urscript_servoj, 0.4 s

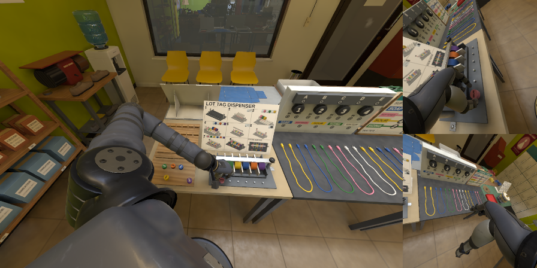R joints 110 55 -73 103 -99 95 -133, 532 -255 505, 0 0 -100, 100 0 0, 96, tips 15 -12 123, 21 106 124, 4 106 125, -13 107 122, -28 104 102. L joints 56 66 -101 123 16 -41 63, 402 210 40, 0 0 -100, -89 46 0, 19, tips 15 -23 124, 16 -70 126, 7 -44 74, -10 -41 65, -22 -39 59. Torso joints 768. Base. Head 46 45. Camera 107 58 682, 49 50 -71, 72 -70 0
servoj([1.9188, 0.9515, -1.2734, 1.8032, -1.7251, 1.6611, -2.3214]) # right
rq_move(0) # right
set_thumb([0.015, -0.012, 0.123]) # right
set_index([0.021, 0.106, 0.124]) # right
set_middle([0.004, 0.106, 0.125]) # right
set_ring([-0.013, 0.107, 0.122]) # right
set_little([-0.028, 0.104, 0.102]) # right
servoj([0.9831, 1.1467, -1.7691, 2.1428, 0.2787, -0.7089, 1.0988]) # left
rq_move(204) # left
set_thumb([0.015, -0.023, 0.124]) # left
set_index([0.016, -0.070, 0.126]) # left
set_middle([0.007, -0.044, 0.074]) # left
set_ring([-0.010, -0.041, 0.065]) # left
set_little([-0.022, -0.039, 0.059]) # left
set_torso([0.768])
set_base([0.000, 0.000, 0.0000])
set_head([0.8017, 0.7938])

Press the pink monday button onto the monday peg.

servoj([1.9180, 0.9512, -1.2738, 1.8013, -1.7255, 1.6601, -2.3228]) # right
servoj([0.9558, 1.2133, -1.7698, 2.1894, 0.2429, -0.6915, 1.1031]) # left
set_index([0.015, -0.070, 0.126]) # left
set_ring([-0.010, -0.040, 0.066]) # left
set_little([-0.021, -0.039, 0.058]) # left
set_head([0.7994, 0.7936])
